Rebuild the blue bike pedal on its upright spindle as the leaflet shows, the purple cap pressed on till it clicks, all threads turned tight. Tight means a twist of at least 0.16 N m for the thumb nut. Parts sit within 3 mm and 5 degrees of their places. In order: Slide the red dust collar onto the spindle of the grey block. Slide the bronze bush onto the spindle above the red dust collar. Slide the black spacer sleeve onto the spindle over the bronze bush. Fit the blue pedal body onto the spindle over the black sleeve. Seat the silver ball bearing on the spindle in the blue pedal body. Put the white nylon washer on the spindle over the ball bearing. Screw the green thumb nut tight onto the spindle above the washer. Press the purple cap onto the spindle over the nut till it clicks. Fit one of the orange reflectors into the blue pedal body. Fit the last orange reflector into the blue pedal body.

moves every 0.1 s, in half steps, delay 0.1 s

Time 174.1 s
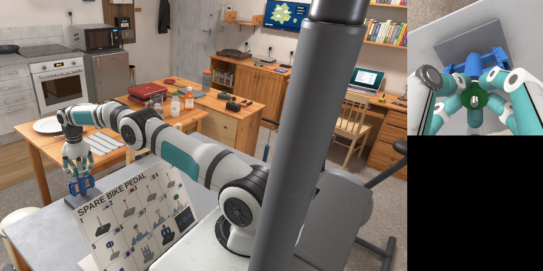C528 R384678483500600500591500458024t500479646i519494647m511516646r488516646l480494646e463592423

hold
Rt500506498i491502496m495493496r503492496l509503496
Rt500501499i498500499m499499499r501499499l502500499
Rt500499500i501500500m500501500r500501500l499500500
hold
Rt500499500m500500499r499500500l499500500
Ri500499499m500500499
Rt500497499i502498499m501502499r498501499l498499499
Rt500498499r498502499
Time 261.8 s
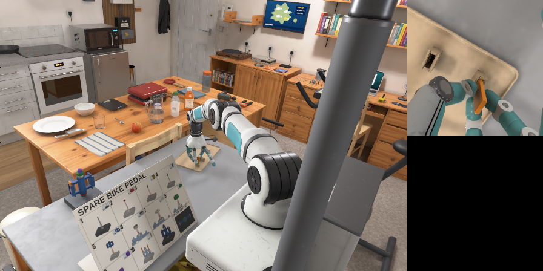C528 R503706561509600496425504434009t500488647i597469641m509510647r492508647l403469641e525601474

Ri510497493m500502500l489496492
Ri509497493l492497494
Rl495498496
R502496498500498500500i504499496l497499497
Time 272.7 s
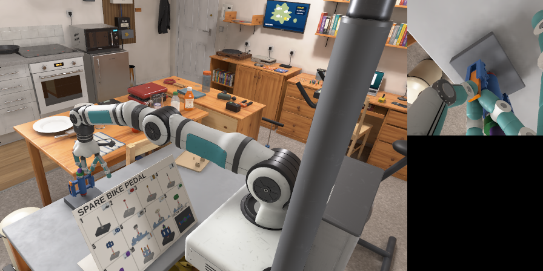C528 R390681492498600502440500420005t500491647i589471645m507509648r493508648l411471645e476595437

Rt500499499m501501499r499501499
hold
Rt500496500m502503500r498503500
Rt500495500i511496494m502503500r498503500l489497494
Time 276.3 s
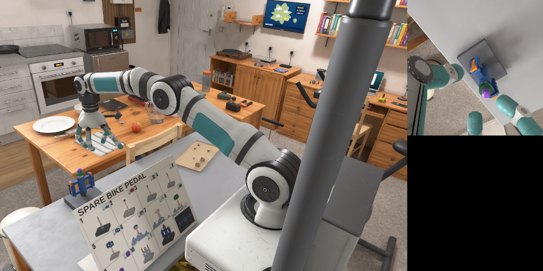C528 R399650494500600500440500420050t500467647i613463629m520526647r480527647l394466636e482571437

hold
hold
hold
hold
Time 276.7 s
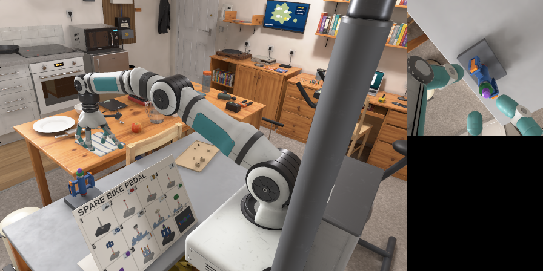C528 R399650494500600500440500420050t500467647i613463629m520526647r480527647l394466636e482571437

done
